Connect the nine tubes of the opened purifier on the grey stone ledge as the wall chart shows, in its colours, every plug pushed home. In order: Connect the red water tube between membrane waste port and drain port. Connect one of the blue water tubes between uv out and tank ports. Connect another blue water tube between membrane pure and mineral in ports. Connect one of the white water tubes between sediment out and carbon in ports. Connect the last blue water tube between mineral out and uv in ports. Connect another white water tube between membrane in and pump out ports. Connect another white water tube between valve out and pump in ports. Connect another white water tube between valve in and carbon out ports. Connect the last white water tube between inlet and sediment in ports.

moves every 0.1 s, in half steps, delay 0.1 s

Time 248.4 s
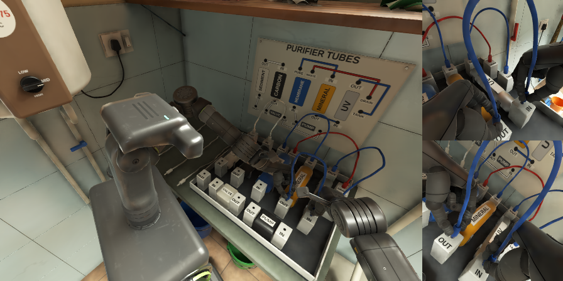C540 R581635326495599511551493586002t515538624i524551625m506559626r489543556l478542551e572600222 L566636342527579445410500456003t516466624i516442625m507455563r490457555l478458550e477589415

R497510501 L497510501
Lt500484494i503513495
R497506501 L497506501499500502500t500481493i503516494
Lt500479491i503519492
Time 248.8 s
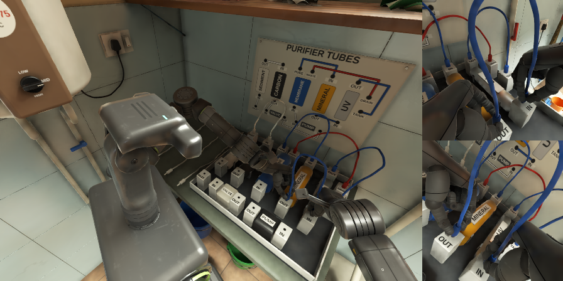C540 R581636326495599511551493586002t515538624i524550625m506559626r489543556l478542551e572601222 L566637342527579445410500456003t516466624i517442625m507455563r490457555l478458550e477590415

Lt501476490i503522490
Lt502474488i505525488
Lt502473488i505526488
R497502501t504524490i496488495m500484493 L497502501
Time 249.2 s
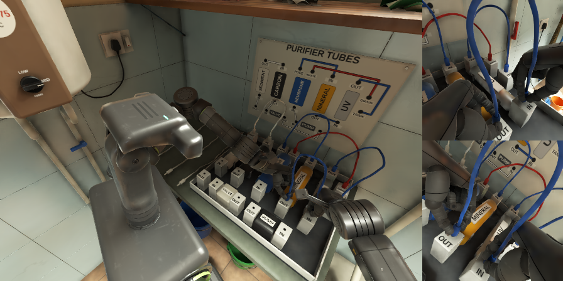C540 R581637326495599511551493586002t515538624i524550625m506559626r489543556l478542551e572601222 L565637342526579445410499456002t515465623i516442624m507454563r490457555l478458550e477590415

R497508501t504526489i496488494m500484492 L497508501t502474489i505525489
R496512500m499483492 L497512501e503502499
R496516500 L497516501e500504500
R497520501 L497520501e502504501
